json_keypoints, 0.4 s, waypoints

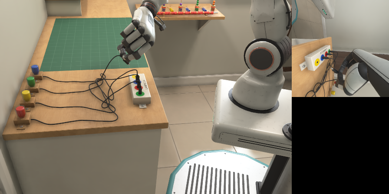R 536 42 119, 61 51 -61, -59 80 8, 0, tips 25 56 155, 27 75 156, 9 64 89, -15 61 79, -32 59 72. Base. Camera 252 866 562, 18 -80 -57, -97 -25 4
{"arm": {"points": [463.0, -19.4, 191.4, 542.0, 34.0, 117.9, 530.2, 50.1, 119.6], "thumb": [24.8, 56.1, 154.9], "index": [27.5, 74.8, 156.5], "middle": [9.2, 63.8, 89.0], "ring": [-14.7, 61.0, 79.4], "little": [-31.8, 59.1, 72.2]}, "base": [0.0, 0.0, 0.000]}

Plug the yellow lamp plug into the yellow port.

{"arm": {"points": [416.8, -58.2, 154.8, 506.6, 9.7, 112.0, 493.3, 25.0, 113.2], "thumb": [25.6, 64.9, 150.6], "index": [28.1, 67.5, 152.0], "middle": [9.2, 64.0, 89.6], "ring": [-15.0, 61.3, 79.2], "little": [-31.0, 59.1, 72.6]}, "base": [-0.2, -0.2, 0.000]}
